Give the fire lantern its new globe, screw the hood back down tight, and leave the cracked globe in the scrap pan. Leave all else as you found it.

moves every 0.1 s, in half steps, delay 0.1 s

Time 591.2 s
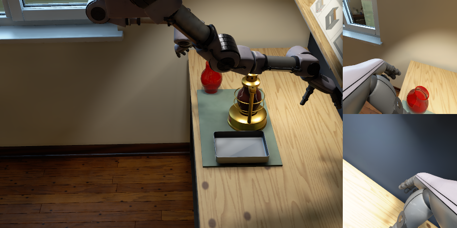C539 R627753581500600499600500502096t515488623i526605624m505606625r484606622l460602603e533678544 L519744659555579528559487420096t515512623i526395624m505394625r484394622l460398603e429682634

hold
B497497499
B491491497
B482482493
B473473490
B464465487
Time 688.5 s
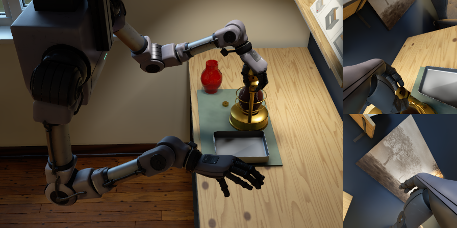C539 R544734462562572468570431481096t515488623i526605624m505606625r484606622l460602603e419742471 L570751606500600501427499568027t515474624i522431625m505433625r489460562l473463556e477725619

Lm500499500
Lt500501500i499506500m500498500
L499500498500494500500t500498499i500502499m500502499
L502500499500456500500t501493498i500504499m500505499r500500499l500500499
L500500500501412502500t501492498m500505499r500500497l500500497
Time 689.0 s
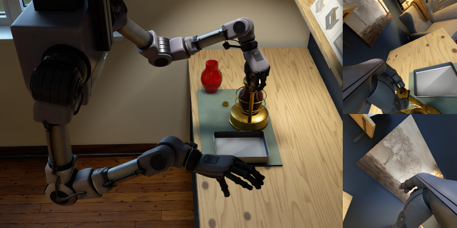C539 R544734462562572468570431481096t515488623i526605624m505606625r484606622l460602603e419742471 L570751606500600500450500587023t515472624i522435626m505433625r489460566l473463559e483721620

L500500500500388500500
L502500499499386498500i500505499r500500497l500500498
L502500499500382500500t501492498i500505498m500505498r500500497l500500498
L503500500500392500500t501493499i500504499m500504499r500500498
L502500499502430499500t500498500i500501500m500501500r500500501l500500501
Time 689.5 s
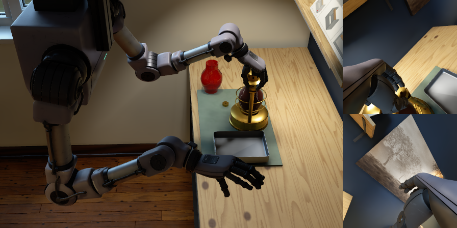C539 R544734462561572468570431481096t515488623i526605624m505606625r484606622l460602603e419742471 L570751605500600499401500513021t515470624i522435625m505435625r489460562l473462556e472732608

L500500500503480500500t500500499i500499501m500499501r500500502
L500500503503542500500t501500500i500499500m500499500
L500500503503588500500t501501500i500499500m500499500
L500498503501610502500i500498500m500498500
L500498500500616500500t500502500i500497500m500497500
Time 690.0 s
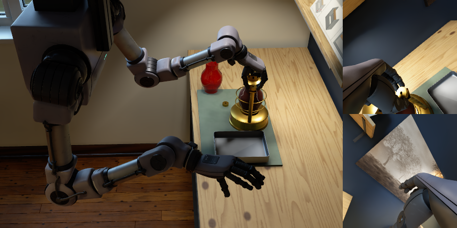C539 R544734462562572468570431481096t515488623i526605624m505606625r484606622l460602603e419742471 L570751605500600500401500513024t515473624i522434626m505434625r489460563l473462557e472733607

L500498500497616500500m500499500
L498500501497612500500t500498500i500504500m500503500r500500503l500500503
L501498502497572500500t500495500i499507500m500505500
L500498500t500495500i499507500m500505500
Lt500499500i500504499
